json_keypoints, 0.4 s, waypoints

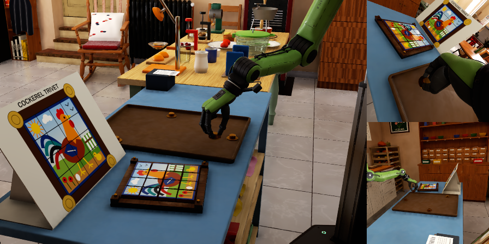R 530 -315 73, 1 -1 -100, 91 -41 1, 14, tips 15 30 124, 24 60 125, 6 60 125, -11 43 56. Base. Camera 1469 521 605, -64 -67 -37, -73 69 1
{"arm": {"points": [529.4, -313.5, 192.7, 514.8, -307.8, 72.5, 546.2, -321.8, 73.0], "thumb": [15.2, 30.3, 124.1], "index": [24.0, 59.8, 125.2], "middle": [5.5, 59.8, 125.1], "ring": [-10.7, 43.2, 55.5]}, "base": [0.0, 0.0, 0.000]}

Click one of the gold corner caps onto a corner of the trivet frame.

{"arm": {"points": [540.3, -301.8, 192.2, 531.2, -299.6, 72.1, 549.8, -307.1, 72.2], "thumb": [16.0, 40.8, 121.4], "index": [22.8, 53.8, 123.1], "middle": [6.3, 55.5, 123.1], "ring": [-10.8, 43.2, 55.4]}, "base": [-0.3, 0.0, -0.001]}
